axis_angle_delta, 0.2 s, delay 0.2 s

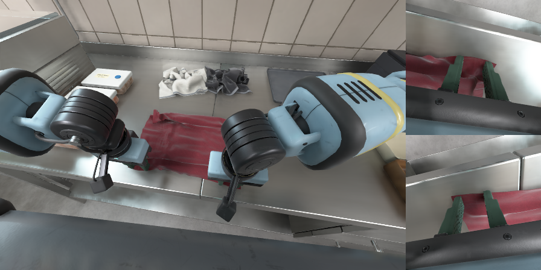R 341 -48 14, 9 0 -100, 5 100 0, 32. L 364 204 14, 10 -1 -100, 6 100 0, 31. Base. Head 6 53. Camera 198 7 393, 60 6 -79, 10 -100 0

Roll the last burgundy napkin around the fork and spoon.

right position: 0.0 0.2 -0.2; rotation: 0.99 0.17 -0.04 0.4; gripper: 2.2
left position: 0.0 -0.2 -0.1; gripper: 2.1
head: -0.1 0.0
